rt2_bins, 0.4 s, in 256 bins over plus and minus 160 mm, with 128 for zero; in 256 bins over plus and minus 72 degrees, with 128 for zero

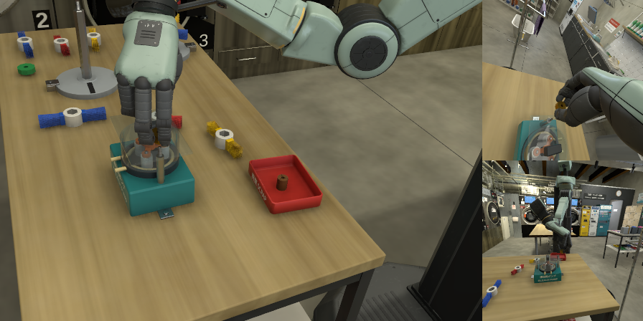R 689 -118 173, 2 3 -100, 45 89 4, 15, tips 20 40 148, 31 74 150, 8 75 149, -13 51 68. Camera 837 472 567, -35 -72 -59, -92 39 8

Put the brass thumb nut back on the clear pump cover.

0 126 115 118 128 128 150 253 128 128 128 128 128 128 128 128 128 128 128 128
